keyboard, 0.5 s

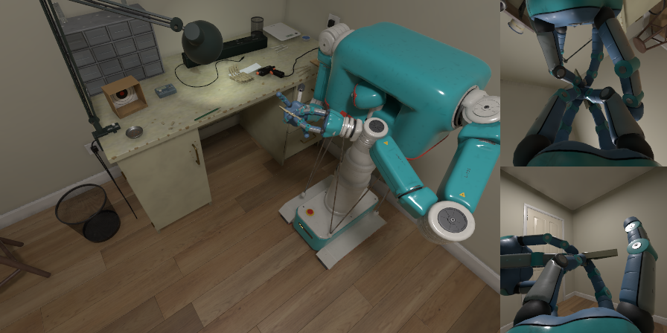R 133 521 639, -27 -57 -78, -77 61 -18, 0, tips 0 -4 121, 75 0 122, 0 7 124, -75 0 122. L 149 516 624, -96 -4 29, -1 99 11, 0, tips 0 4 121, 2 0 121, 0 -9 124, -11 0 126. Camera 1540, 0 77 64, 100 -1 0

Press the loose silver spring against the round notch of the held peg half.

R> a2 f2 w1 i3 q13 j14 L> middle -1 0 0
